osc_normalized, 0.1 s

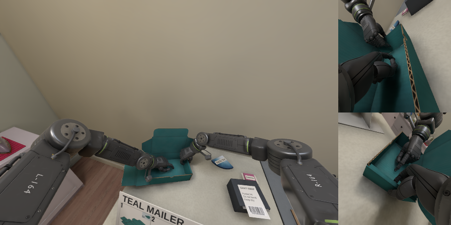R 512 -142 837, 0 -4 -100, -2 100 -4, 6, tips 12 26 104, 14 51 104, 5 38 51, -8 36 48, -18 35 44. L 491 -16 818, 3 -7 -100, -36 93 -8, 0, tips 28 -66 79, 24 -93 101, 5 -34 54, -8 -32 49, -19 -32 46. Base. Camera 142 -11 1448, 83 -8 -56, -10 -100 0

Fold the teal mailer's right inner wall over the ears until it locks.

[-0.002, 0.001, -0.003, 0.000, 0.000, 0.000, 0.99, 0.000, 0.000, 0.000, 0.000, 0.000, 0.000, 0.000, 0.000, 0.000, 0.000, 0.000, 0.000, 0.000, 0.000, 0.000, 0.001, 0.003, -0.035, 0.000, 0.000, 0.000, 1.00, 0.000, 0.000, 0.000, 0.000, 0.000, 0.000, 0.000, 0.000, 0.000, 0.000, 0.000, 0.000, 0.000, 0.000, 0.000, 0.000, 0.000, 0.000]
